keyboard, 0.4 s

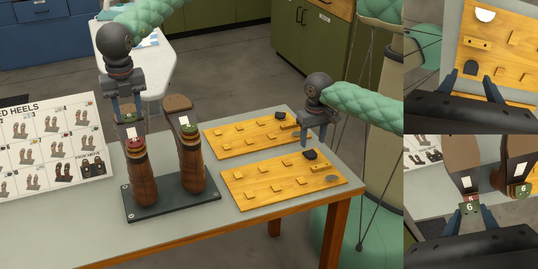R -233 549 911, 0 100 1, 95 0 30, 44. L 322 806 1095, 0 100 0, -96 0 -29, 58. Base. Camera 886, -4 57 82, 100 7 0

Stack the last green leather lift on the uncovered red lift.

R> d1 f10 s3 x10 L> f6 q1
